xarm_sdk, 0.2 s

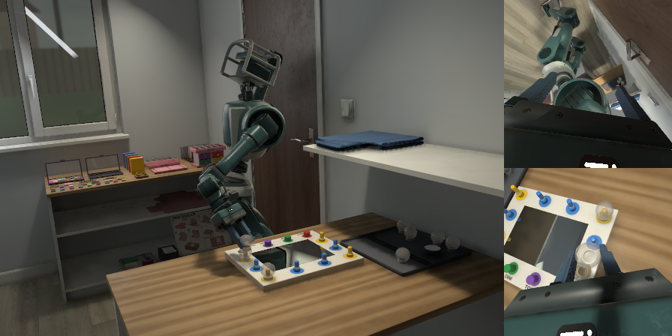R -115 -718 102, 47 -43 -77, -67 -74 1, 42. L 101 362 418, 14 -57 -81, 84 -37 40, 110. Base. Camera -270 -2020 618, 14 97 -21, 99 -15 -6
right.set_servo_cartesian([-115.5, -717.9, 102.1, 179.5, -39.7, -41.8])
right.set_gripper_position(325)
left.set_servo_cartesian([101.2, 362.0, 417.6, 153.8, 25.1, 54.6])
left.set_gripper_position(850)
base.move(0.0, 0.0, 0.0)

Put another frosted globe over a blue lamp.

right.set_servo_cartesian([-127.8, -721.5, 94.5, 179.5, -39.7, -42.9])
right.set_gripper_position(235)
left.set_servo_cartesian([101.3, 361.9, 417.6, 153.9, 25.1, 54.6])
base.move(0.0, -0.2, 0.0)
